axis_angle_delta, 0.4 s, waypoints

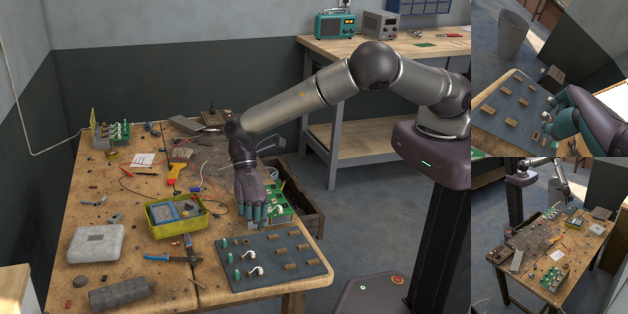R 596 55 93, -1 0 -100, 0 100 0, 11, tips 15 29 125, 15 66 125, 6 43 74, -10 40 66, -21 39 59. Base. Camera 860 867 714, -22 -86 -46, -97 25 -1

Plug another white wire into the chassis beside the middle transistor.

position: 3.4 3.6 -3.0; rotation: 0.36 -0.83 0.43 0.5; thumb: 0.0 0.0 0.0; index: 0.0 -0.1 0.0; middle: 0.0 0.0 0.0; ring: 0.0 0.0 0.0; little: 0.0 0.0 0.0
base: 0.0 0.0 0.0
